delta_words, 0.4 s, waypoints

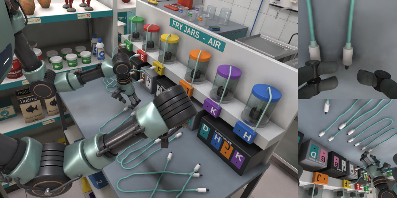R 70 446 506, -1 75 67, -100 0 -2, 126, tips 0 -75 146, 12 74 147, -12 74 147. L -52 641 824, 12 98 15, -81 0 59, 23, tips 0 21 130, 12 -19 131, -12 -19 131. Base. Camera 1516, 4 59 81, 100 -7 0

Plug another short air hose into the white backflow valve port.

R right 0 tipaway 0i500500500m500500500 L left 13 down 15 near 15 cw 1 close 1t500501500i500499500m500500500 B500500500
